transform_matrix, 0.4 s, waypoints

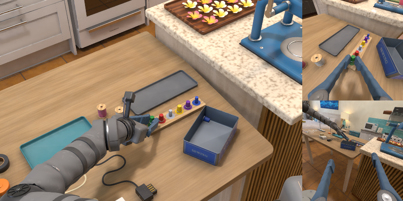R 400 -249 146, 53 83 -18, 82 -45 34, 124. L 653 287 41, 67 -50 -56, -61 -79 -2, 14. Camera -195 350 935, 72 -6 -69, -10 -99 -2
right matrix: -0.205 0.824 0.529 0.400 0.330 -0.450 0.830 -0.249 0.922 0.344 -0.179 0.146; gripper: 0.124
left matrix: 0.429 -0.610 0.666 0.653 -0.354 -0.792 -0.498 0.287 0.831 -0.022 -0.556 0.041; gripper: 0.014

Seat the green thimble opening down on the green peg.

left matrix: 0.430 -0.610 0.666 0.653 -0.354 -0.792 -0.497 0.287 0.831 -0.022 -0.556 0.034; gripper: 0.029
